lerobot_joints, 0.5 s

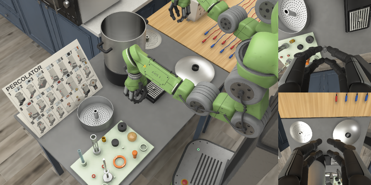R joints 23 -8 88 32 123 144 -65, 494 -370 270, 0 0 -100, -97 26 0, 12, tips 19 -14 146, 18 14 147, -18 14 147, -18 -14 146. L joints -9 -20 87 35 49 -136 118, 476 147 194, -8 5 -100, -51 -86 0, 9, tips 19 12 146, 18 -13 146, -18 -6 145, -18 6 145. Torso joints 822. Base. Camera 137 813 1256, 26 -53 -81, -89 -45 1
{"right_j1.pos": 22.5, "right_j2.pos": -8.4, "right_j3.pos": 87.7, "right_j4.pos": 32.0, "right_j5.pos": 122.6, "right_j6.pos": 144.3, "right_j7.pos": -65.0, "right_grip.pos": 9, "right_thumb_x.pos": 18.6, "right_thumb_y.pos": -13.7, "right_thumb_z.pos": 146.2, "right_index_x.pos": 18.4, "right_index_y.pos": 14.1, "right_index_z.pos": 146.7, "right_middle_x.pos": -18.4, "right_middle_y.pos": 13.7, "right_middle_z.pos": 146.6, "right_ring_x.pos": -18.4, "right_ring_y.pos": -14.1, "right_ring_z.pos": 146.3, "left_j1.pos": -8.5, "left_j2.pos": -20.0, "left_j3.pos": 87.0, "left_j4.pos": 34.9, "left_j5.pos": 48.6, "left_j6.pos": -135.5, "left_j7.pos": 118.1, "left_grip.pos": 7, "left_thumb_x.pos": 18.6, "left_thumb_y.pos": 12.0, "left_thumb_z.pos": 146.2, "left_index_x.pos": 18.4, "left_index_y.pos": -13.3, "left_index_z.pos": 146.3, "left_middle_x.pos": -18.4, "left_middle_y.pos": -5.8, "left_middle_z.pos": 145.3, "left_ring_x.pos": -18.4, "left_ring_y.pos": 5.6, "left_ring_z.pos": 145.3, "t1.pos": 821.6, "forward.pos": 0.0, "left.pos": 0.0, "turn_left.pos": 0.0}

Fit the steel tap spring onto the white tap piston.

{"right_j1.pos": 22.6, "right_j2.pos": -8.4, "right_j3.pos": 87.5, "right_j4.pos": 32.2, "right_j5.pos": 122.7, "right_j6.pos": 144.2, "right_j7.pos": -65.0, "right_grip.pos": 9, "right_thumb_x.pos": 18.6, "right_thumb_y.pos": -13.7, "right_thumb_z.pos": 146.2, "right_index_x.pos": 18.4, "right_index_y.pos": 14.1, "right_index_z.pos": 146.7, "right_middle_x.pos": -18.4, "right_middle_y.pos": 13.5, "right_middle_z.pos": 146.6, "right_ring_x.pos": -18.4, "right_ring_y.pos": -14.1, "right_ring_z.pos": 146.2, "left_j1.pos": -25.6, "left_j2.pos": -10.4, "left_j3.pos": 86.4, "left_j4.pos": 27.2, "left_j5.pos": 50.5, "left_j6.pos": -138.1, "left_j7.pos": 118.4, "left_grip.pos": 0, "left_thumb_x.pos": 18.6, "left_thumb_y.pos": 2.7, "left_thumb_z.pos": 142.5, "left_index_x.pos": 18.4, "left_index_y.pos": -0.1, "left_index_z.pos": 141.2, "left_middle_x.pos": -18.4, "left_middle_y.pos": 4.9, "left_middle_z.pos": 140.4, "left_ring_x.pos": -18.4, "left_ring_y.pos": -5.1, "left_ring_z.pos": 140.5, "t1.pos": 822.1, "forward.pos": 0.1, "left.pos": 0.0, "turn_left.pos": 0.0}
